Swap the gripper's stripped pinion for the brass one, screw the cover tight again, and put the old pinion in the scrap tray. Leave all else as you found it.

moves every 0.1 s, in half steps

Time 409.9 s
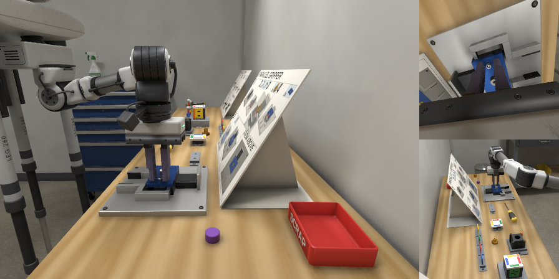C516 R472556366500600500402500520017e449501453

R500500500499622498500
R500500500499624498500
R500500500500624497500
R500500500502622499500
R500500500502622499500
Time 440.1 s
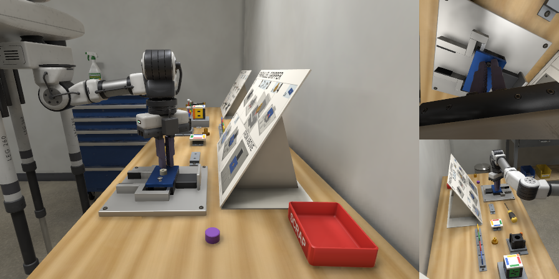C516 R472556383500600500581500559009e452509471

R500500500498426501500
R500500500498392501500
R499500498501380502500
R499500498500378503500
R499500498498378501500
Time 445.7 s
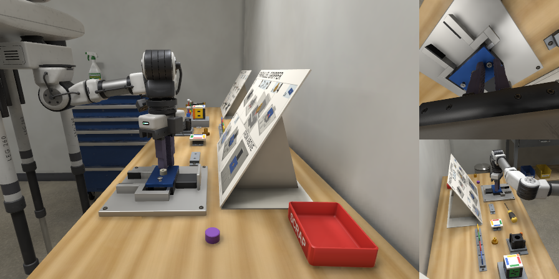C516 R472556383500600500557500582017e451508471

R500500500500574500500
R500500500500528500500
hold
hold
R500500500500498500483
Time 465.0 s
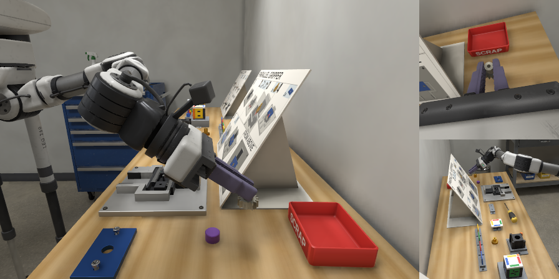C516 R518544330582558503504500400015e442500413

R607506495500498500500
R607510498499498498500
R601512501499498498500
R584512502
R564510501
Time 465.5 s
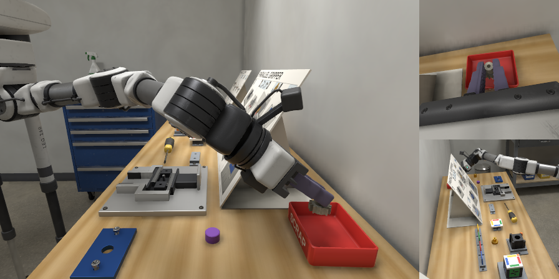C516 R544547330581558505506500400015e440510397

R534504500
R511502498
hold
hold
R494526500
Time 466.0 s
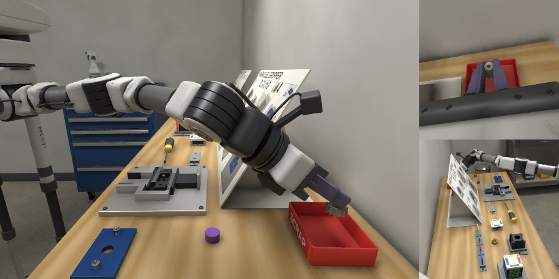C516 R549547330582558505506500400015e438512392

R492548499
R494554500
R497542500
R497528500
R498518501
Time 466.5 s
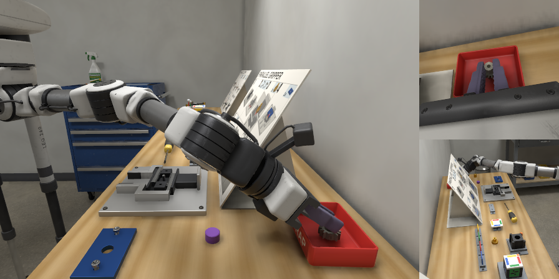C516 R548558330582558504505500400015e439517394

R501508502
hold
hold
hold
R500500500500500500519
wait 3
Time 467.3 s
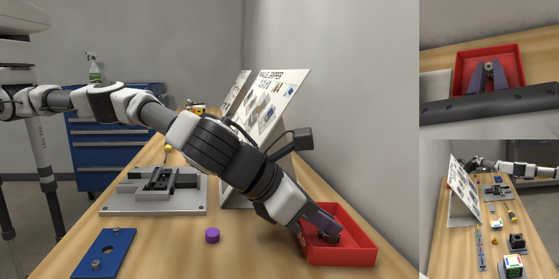C516 R548559330582558504506500400015e439517394

hold
hold
hold
hold
R499482498
R499448498
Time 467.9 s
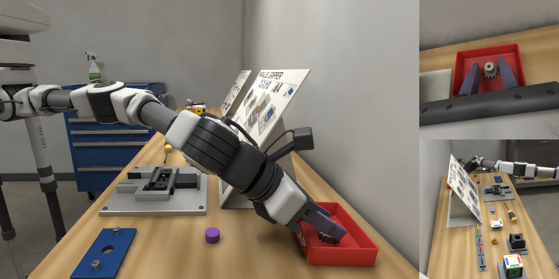C516 R548559330582558504506500400034e439517394

R483422499
R453418498
R424436497
R401464495e508444562
R390486494e503452556
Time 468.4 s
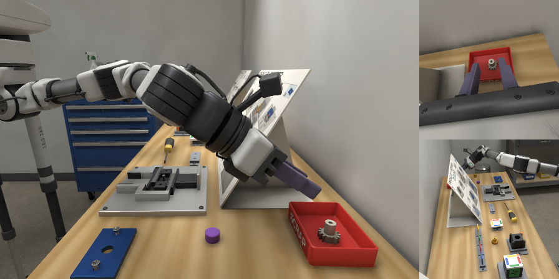C516 R533541329582557504505500400034e441503405

R384494494
R385496501
R386496511501498502500
R393496531501494502500
R405496555500490503500
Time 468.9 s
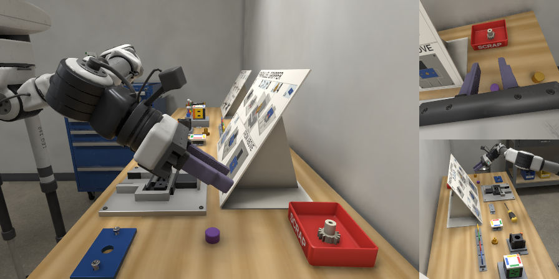C516 R504540331582557505507500400034e441494417

R424498581500486503500
R447500601500484503500
R469502611500484503500e488476581
R482504618500482503500
R489504620500482503500
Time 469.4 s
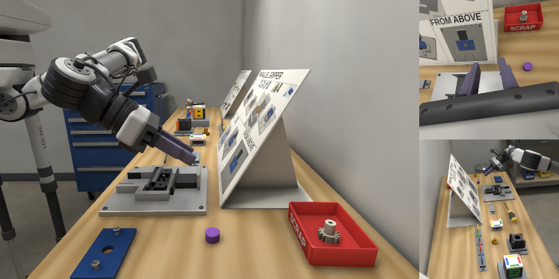C516 R491539354580558514518499402034e438488437

R492504620500482503500
R492504620500482503500
R491502618500482503500e475508590
R494502619500482503500e474526593
R494504619500482503500
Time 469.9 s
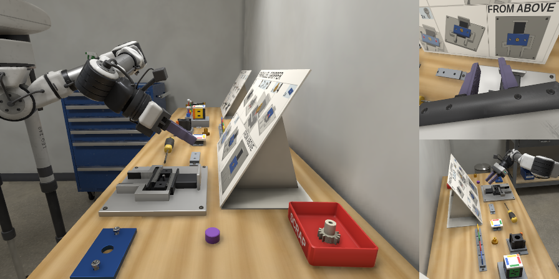C516 R488540389575560527535499406034e432489461

R492504617501484502500
R491502618501484502500
R491502618500482503500
R492502617500482503500
R492502617498482501500
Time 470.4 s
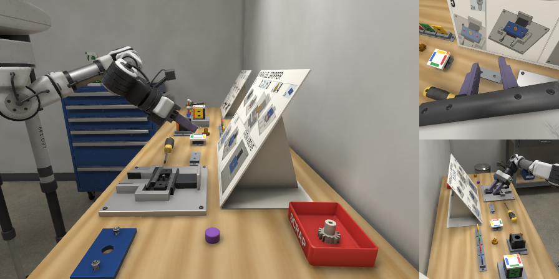C516 R486540420569562538548500412034e418490482

R492502617498484501500
R492502617500484503500
R491502616501484502500
R491502616500482500500
R492502617498482501500e430502544
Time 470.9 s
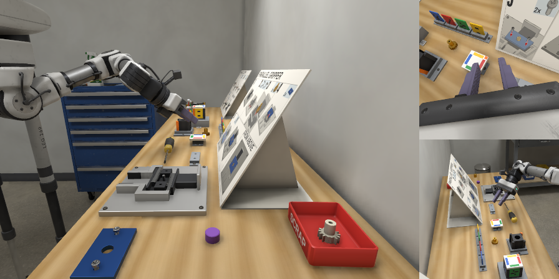C516 R484541451562563547561500421034e400491499

R494502619498484501500e429498537
R497506616500484503500
R507512613500486500500
R520522607500488500500
R530530590
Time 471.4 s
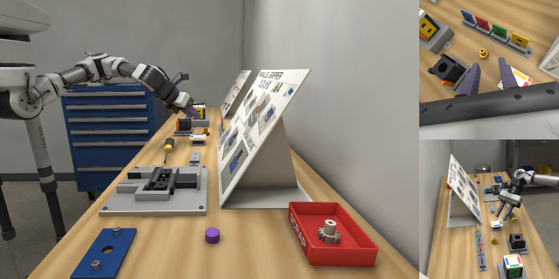C516 R485544481554564554571500430034e385494507

R535532565500496500500
R528526539
hold
hold
hold
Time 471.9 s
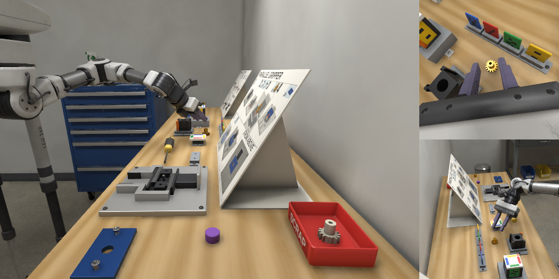C516 R490549490553564555572500431034e385498508

R500500500
R503502503500500500504
R510516512
R520530523
R520542523
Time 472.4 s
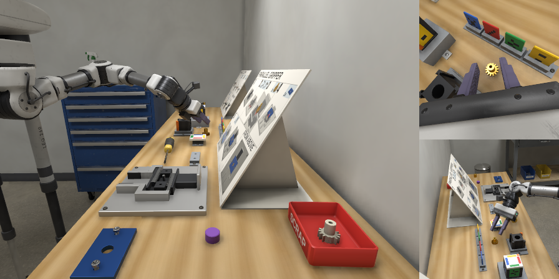C516 R493553494553564555572500431038e386500508

R514544517
R507538508
R503528503
R500516500
hold
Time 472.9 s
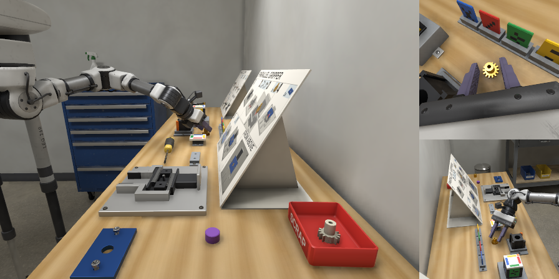C516 R494561495553564555572500431038e387505509

hold
hold
R500500500500500500462
hold
hold
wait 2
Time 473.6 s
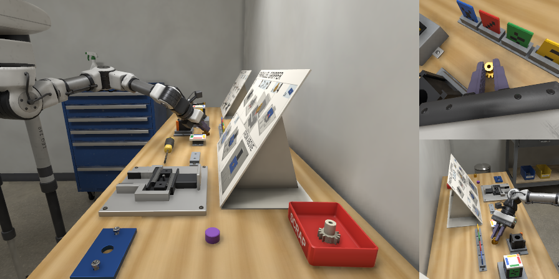C516 R494561495553564555572500431015e387505509

hold
R500482500
R500452500e490466498
R498424491500502500500
R495408475500506500500
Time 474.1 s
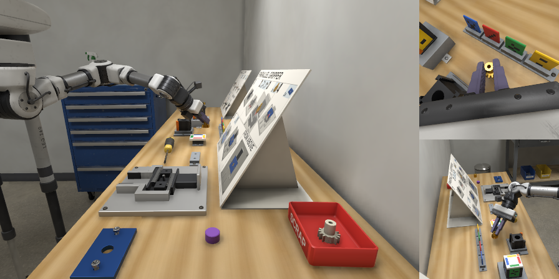C516 R494550494554564555571500430015e386500508

R491422450500510500500
R486452420500516500500
R484478398500522500500
R481494392500524500500
R481500392500522500500e522488486
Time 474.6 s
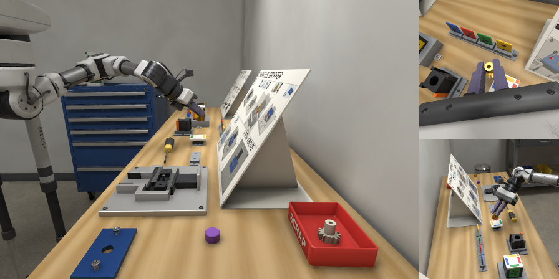C516 R490540471562564545559500419015e387493506

R483502391500522500500e528488484
R482502389500524500500e531488481
R482502389500524500500e537492479
R482502389500524500500
R482502389500524500500
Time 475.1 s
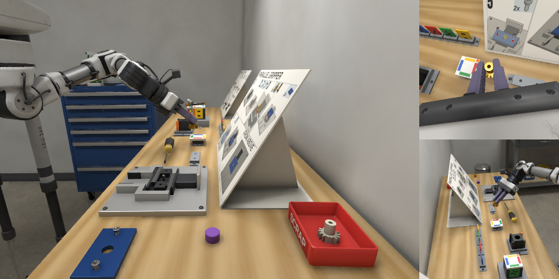C516 R486541444570564532542500409015e396491501

R482500389500524500500
R480500391500522500500
R480500391498522501500
R482502389498524501500
R482502389500524500500e554492449
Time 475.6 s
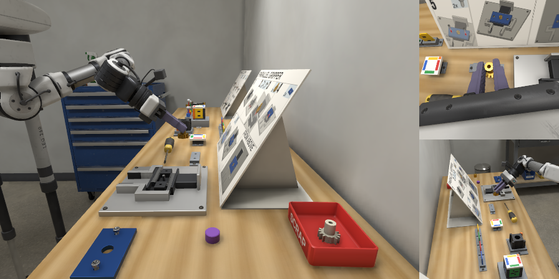C516 R480541412575564515520500402015e410490491

R482502389500524500500e555496445
R482500389500524500500e562528449
R482500389500524500500e564538445
R481506392500522500500e557522438
R482514397500522500500e549510434
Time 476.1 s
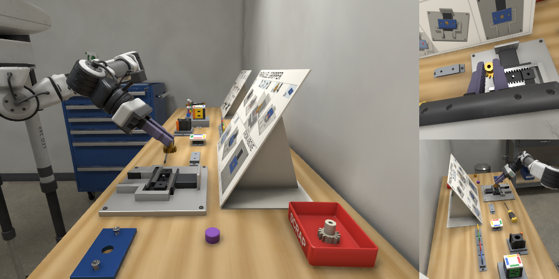C516 R476542386577564501501500400015e426494475

R485528421500518500500e536514450
R492542457e525522474
R497538484497504500500e511518491
R499520496e503508500
R500504500500500500500e502504499
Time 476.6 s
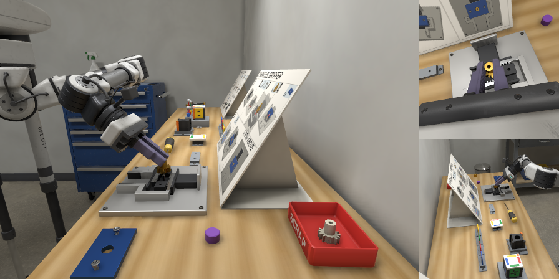C516 R474549375576564494492499400015e431498468

hold
hold
R500502500
R500506500
R499510498
R499512498
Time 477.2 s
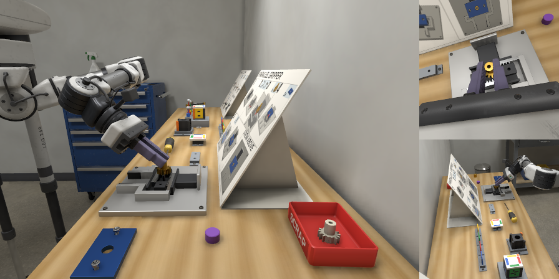C516 R474550375576564494492500400015e432499467

R498512501
R498512501
R500510500
R502512499
R500512500
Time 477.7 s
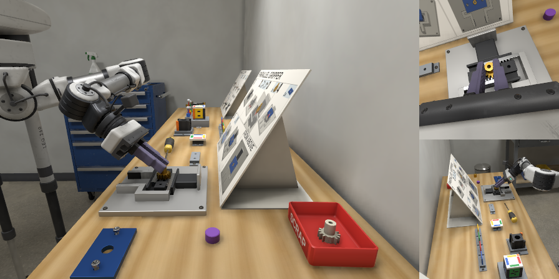C516 R473553375576564494492500400015e432501467

R500512500
R500512500
R500510500
R500510500
hold
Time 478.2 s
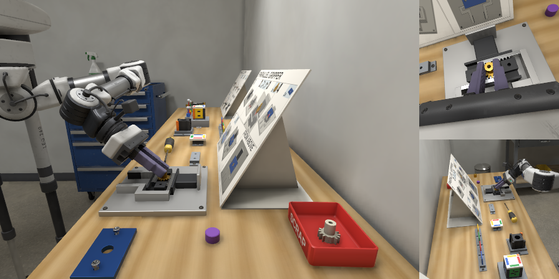C516 R473556375577564494492500400015e433502467

hold
R501506502501500502540
R501504502501500502540
R501504502500500500540
R502500499500500500540
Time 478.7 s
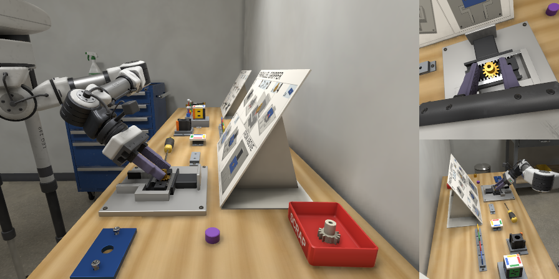C516 R474557375577564494492500400044e433502467

R500498500500500500540
R499492498500500500540
R498466494500500500540
R494442481500500500531e500466484
R483454446499498498500e519470442
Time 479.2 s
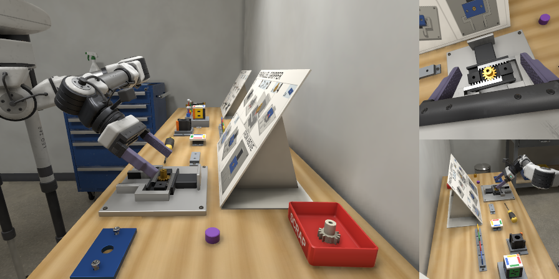C516 R473549372577564495493500400110e433499466

R471482411499496496500
R466500392499496496500
R464504391499496496500
R463506392499494496500
R463506392500494494500
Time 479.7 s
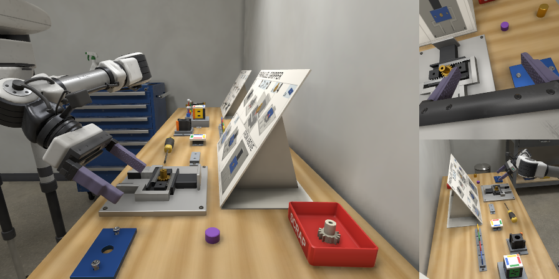C516 R464549344579561498497499400110e442498435

R464508394
R467512400500498497500e491494382
R475524421500498497500e485484405
R483528449499498496500e488494437
R492522475e495504470
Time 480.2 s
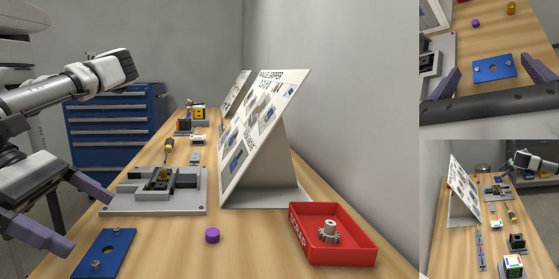C516 R457554324582558500500500400110e440498407

hold
hold
hold
R518522503
R534544503
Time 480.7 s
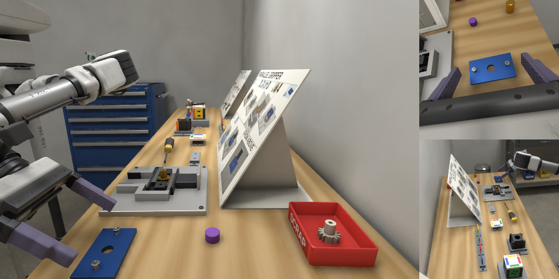C516 R459557324582558500500500400110e440499406

R530550504
R513540502
R503522500
hold
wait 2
R500500500500500500460
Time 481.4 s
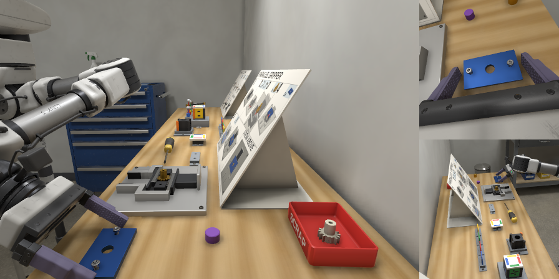C516 R462564324582558500500500400110e441504406

R500500500500500500460
R500500500500500500460
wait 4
R500500500500500500460
R500500500500500500490
R500500500500500500490
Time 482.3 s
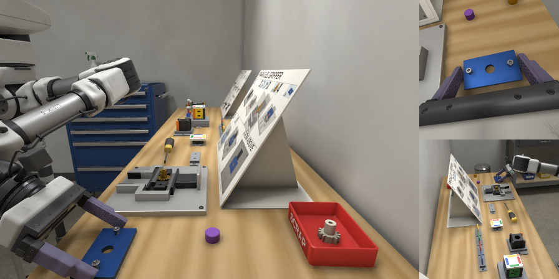C516 R462564324582558500500500400099e441504406

R500486500500500500490
R500462500
R502436511
R505418530
R511428556
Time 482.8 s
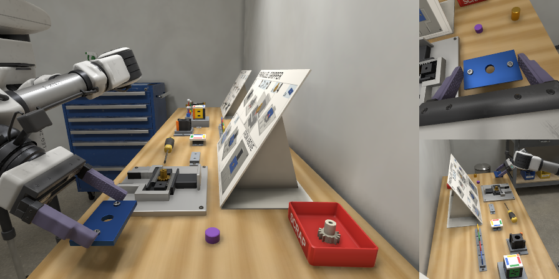C516 R463550328581558499499500400099e441497411

R519456584
R525484603
R527496608
R526500610e483484609
R526498610e474484612
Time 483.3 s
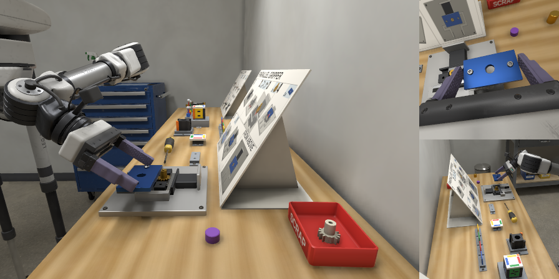C516 R469547355581558500500500400099e439491438

R525500605e469486611
R524502598
R518512577
R511526546
R503528519
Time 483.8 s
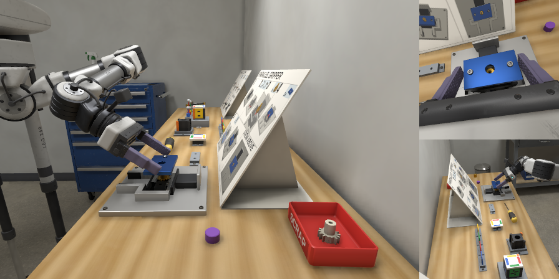C516 R474550375581558500500500400099e432491461

R501514504
R500502500500498500500
hold
hold
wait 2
R501500502
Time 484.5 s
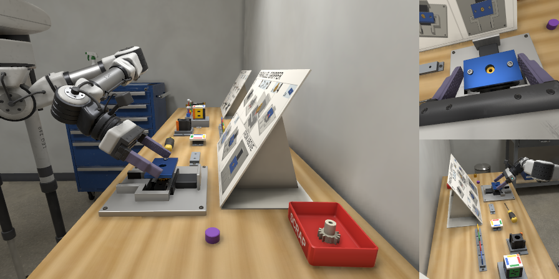C516 R474551375581558500501500400099e433492461

R503502500
R501504502
R500506500
R500508500
R500508500
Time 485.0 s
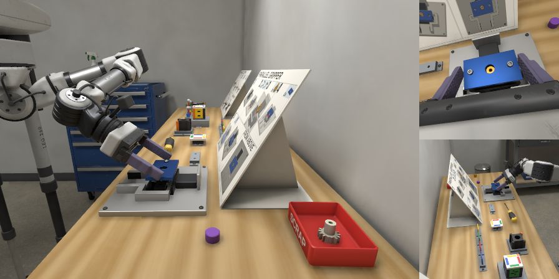C516 R474553375581558500501500400099e433492461

R500508500
R500508500
R500510500
R500510500
R500508500
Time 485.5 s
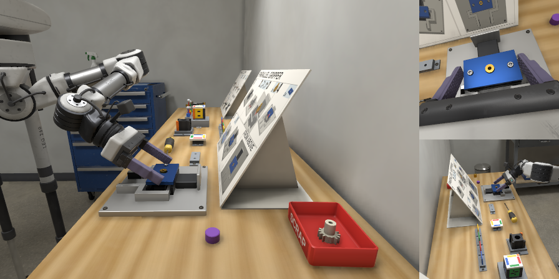C516 R474555375581559500500500400099e434494461

R500508500
R500508500
R500506500
R500504500
hold
hold
R500500500
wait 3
R500500500500500500511
hold
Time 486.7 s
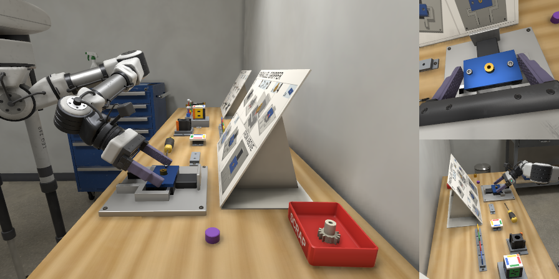C516 R474556375581558500500500400099e434495460

hold
hold
R500490500500498503500
R499468498499492508500
R499454496498480520500
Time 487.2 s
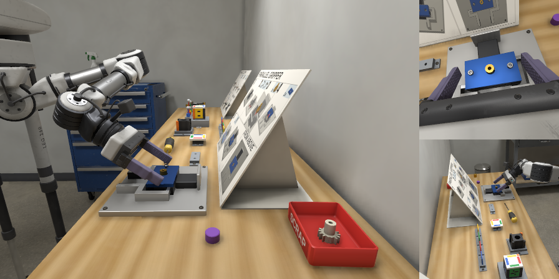C516 R474554375580560502503500400110e434493460

R498468486494462539500
R496486480489448554500
R495496478483442560500
R494496481477442559500e520526459
R494498481470442554500e509508474
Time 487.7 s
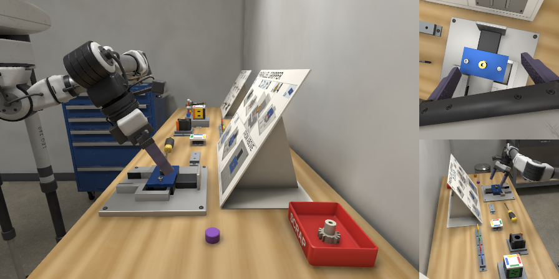C516 R473549371545587520542499409110e439497448

R495498478465444551500e505510490
R496496480460444545500e507534508
R497496484465452536500e506542516
R499500493480474520500e500522516
hold
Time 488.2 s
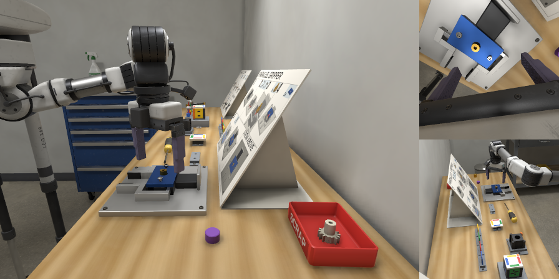C516 R472548366500600500580500440110e440503449

hold
R500508500500470500460
R500516500500440500460
R500522500500432500460
R500524497500440500500
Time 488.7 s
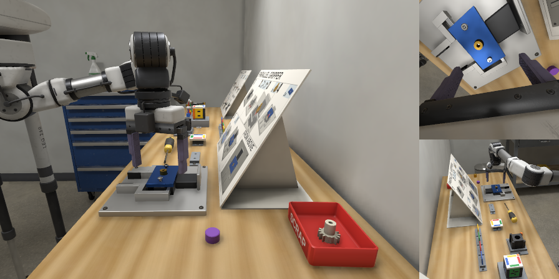C516 R472551366500600500595500469096e440502450

R502528499500452500460e503514500
R500530500500466500460
R500520500500482500460
R500506500500496500460
R500500500500500500460
